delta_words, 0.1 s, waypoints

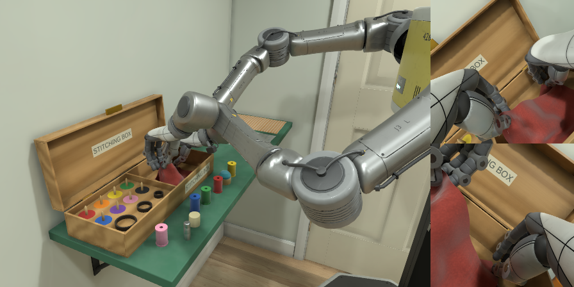R -138 471 929, -40 91 11, -88 -41 24, 3, tips 17 42 134, 24 61 136, 6 61 135, -11 61 132. L -136 404 793, -10 99 7, 80 13 -58, 0, tips 18 -49 132, 24 -64 135, 6 -60 135, -11 -58 131. Base. Camera 498, 1 39 92, 100 -3 0

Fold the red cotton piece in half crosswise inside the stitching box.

R right 3 down 2 away 7 cw 2 open 7t499494501i500500499m500501500r500500500 L left 14 down 12 away 6 tipnear 1 tipright 1t500490496i499507498m500504498r500500500 B500500500
